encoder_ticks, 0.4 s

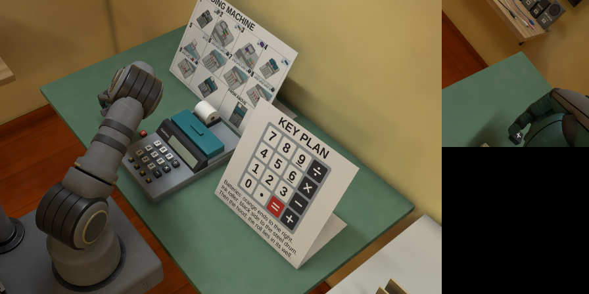R joints -22 61 37 85 -1 19 -58, 345 449 57, 0 0 -100, -8 100 0, 15, tips 13 20 104, 13 59 106, 5 37 63. Torso joints 586. Base. Camera -51 -571 1101, 41 52 -75, 79 -61 1
1798,2741,2466,3017,2032,2259,1392,15,13,20,104,13,59,106,5,37,63,586,0,0,2048

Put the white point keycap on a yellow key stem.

1797,2784,2464,2997,2022,2245,1373,16,13,19,104,13,58,106,5,36,63,586,0,0,2048
